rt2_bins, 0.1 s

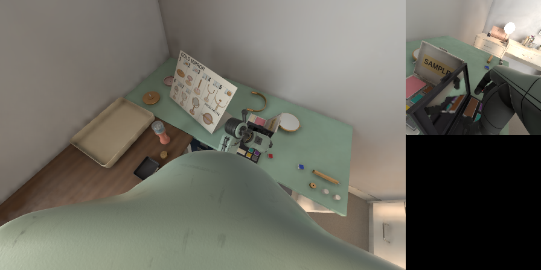R 447 -228 48, 29 -12 -95, -27 -96 4, 37, tips 19 18 139, 20 96 141, 8 52 84, -13 50 74. Base. Camera 94 10 719, 47 7 -88, 15 -99 0

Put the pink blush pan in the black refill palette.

0 130 135 136 125 130 140 170 128 127 129 128 128 128 128 128 128 128 128 129 128 128 128
